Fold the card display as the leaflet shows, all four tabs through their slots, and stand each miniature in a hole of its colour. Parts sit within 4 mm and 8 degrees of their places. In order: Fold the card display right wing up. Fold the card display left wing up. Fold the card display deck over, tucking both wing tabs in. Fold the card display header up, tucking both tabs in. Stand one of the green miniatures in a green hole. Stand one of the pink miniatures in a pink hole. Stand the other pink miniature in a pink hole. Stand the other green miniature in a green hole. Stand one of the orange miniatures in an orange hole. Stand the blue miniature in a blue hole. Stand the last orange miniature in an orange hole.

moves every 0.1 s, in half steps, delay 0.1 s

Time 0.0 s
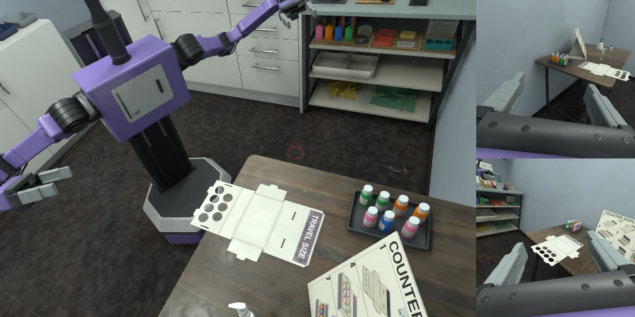C548 R373623359596507527527457414094e274655404 L538631534523507403404516478094e452668582

hold
B505500499
B516500495
B532500490
B545499485
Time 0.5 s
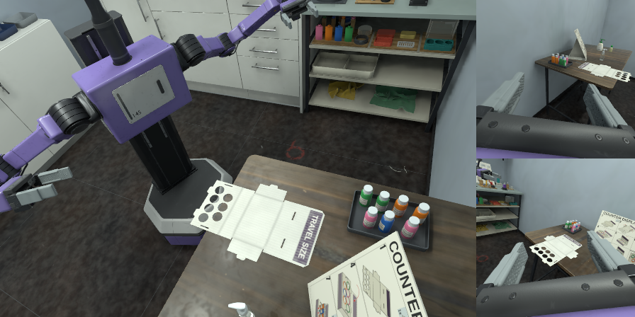C548 R374622355597507525526456414094e277655401 L542631528522506403404516479094e457668576

B554499482
B558499481
B556499483
B548499484
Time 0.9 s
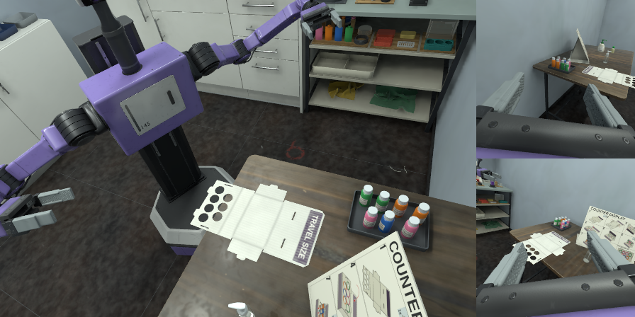C548 R382623336598507520521457412094e286655388 L559631500517507402403516484094e476668553

B536500489
B521500495
hold
hold
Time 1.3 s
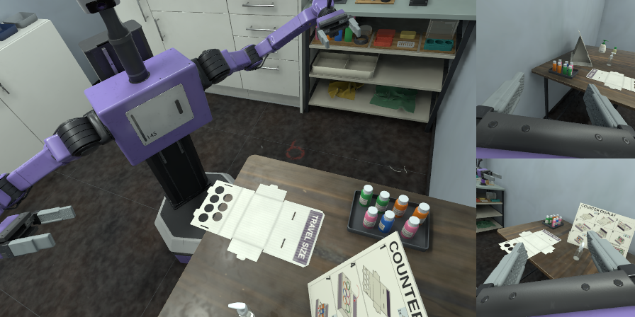C548 R386623327598507518519457412094e291655382 L566631487515507401402516486094e484668543

hold
hold
hold
hold
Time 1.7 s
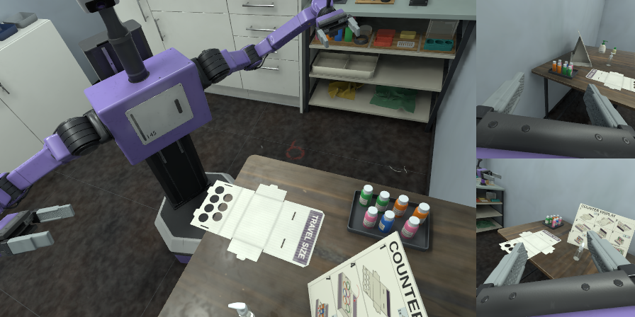C548 R385623328598507518519457412094e291655382 L565631488515507401402516486094e484668543

hold
hold
hold
R511504500501502501500 L486494477503496503495
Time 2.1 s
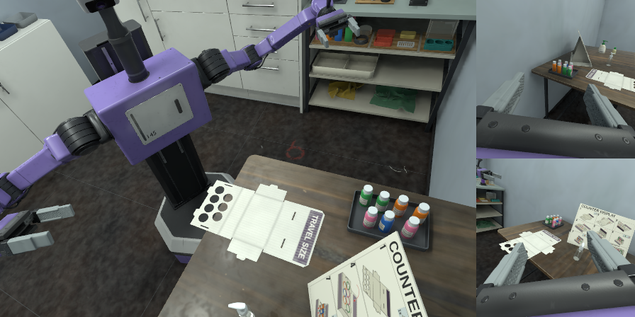C548 R385623328598507518519457412094e291655382 L565631488515507401402516486094e484668543

R525506503504506504494 L471488453507492504486
R541512505507508507500 L451478422511488509500
R552514505508512509489 L439474403514484511491
R564518505510514510500 L430470392515482513500
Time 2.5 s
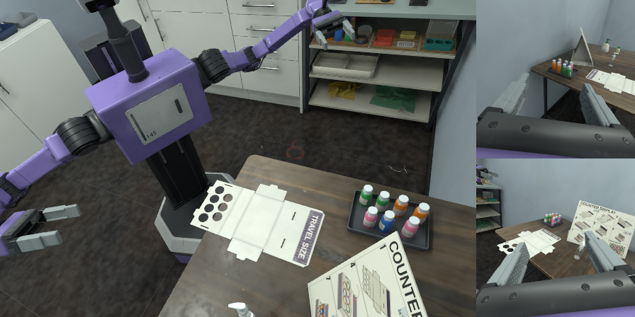C548 R390624328598509515518460410083e290654382 L560629480519512403403514482071e481669543

R571520506511516511496 L429470388515482513492e489488511
R575522508513516513500 L427470386515482513500
R576520509513516513495 L427470386515482513491
R578522508513516513500 L427470386515482513500
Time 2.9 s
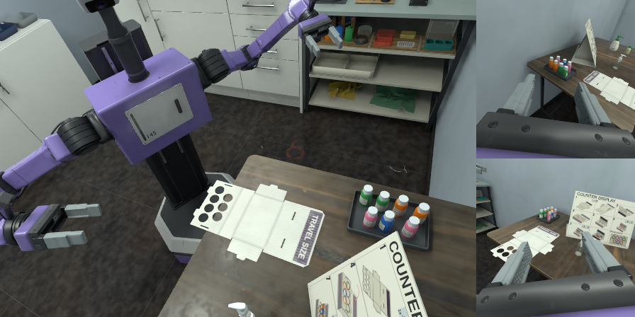C548 R402627329599515507512467406074e291651379 L548624461529523407404508473054e479668545

R576520506513518510495 L427470386515482513491
R576522506513518510500 L429472388515482513500
R575522508511518511495 L429472388515482513491
R575522508513516513500 L429470388515482513500
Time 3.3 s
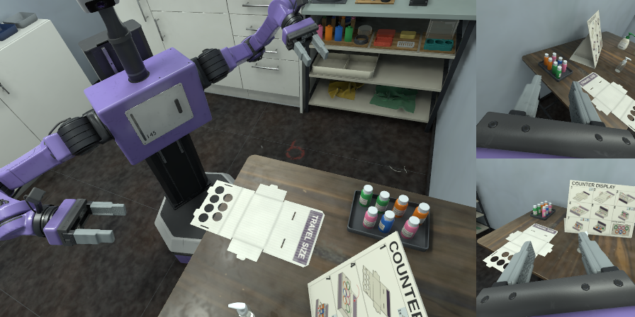C548 R416631330597522498504476403064e293643372 L534619439537536414408504462036e491655544

R576522506513516513496 L427470386515482513492
R576522506513516513500 L429470385515482513500
R573520506511516511500 L432472391514482511500
R551514506508512509500 L451480425508488509500
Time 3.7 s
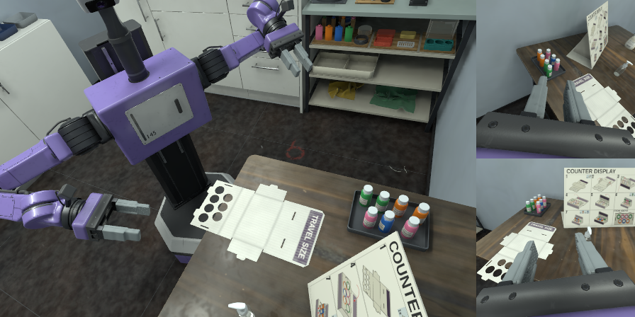C548 R428635331595529492498482402060e298636366 L524614422542546422411502454028e506641535

L472490460504494504500
R507500501
Re500494503
Re499490504
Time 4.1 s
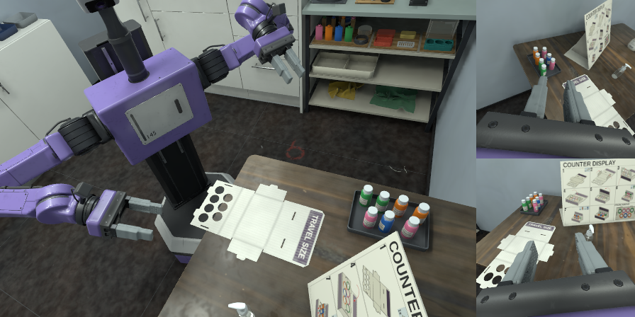C548 R433636332594532489494485401060e302632362 L519612415544549425413501450028e515631523

Re499484504 Le497500503
hold
R510502502501502501495e507470499 L492496486501498501491
R534510506506506506500e527426490 L472488454508492506500
